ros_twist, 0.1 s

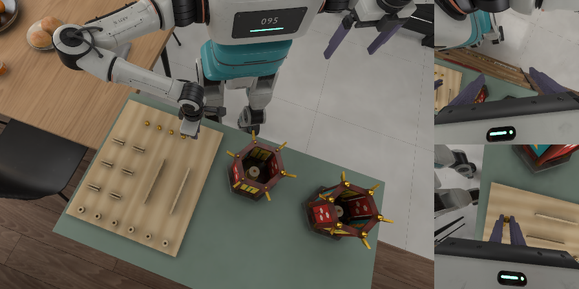R 332 -242 919, 1 1 -100, 91 -41 0, 17. L 241 236 1183, 0 0 -100, 0 100 0, 128. Base. Camera 674 -260 1772, -32 10 -94, 16 99 5

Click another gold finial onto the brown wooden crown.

right_twist: {linear: {x: 0.038, y: 0.029, z: 0.224}, angular: {x: 0.00, y: 0.00, z: -0.38}}
right_gripper: {position: 0.000}
left_twist: {linear: {x: 0.000, y: 0.000, z: 0.000}, angular: {x: 0.00, y: 0.00, z: 0.00}}
left_gripper: {position: 0.128}
cmd_vel: {linear: {x: 0.000, y: 0.000}, angular: {z: 0.00}}
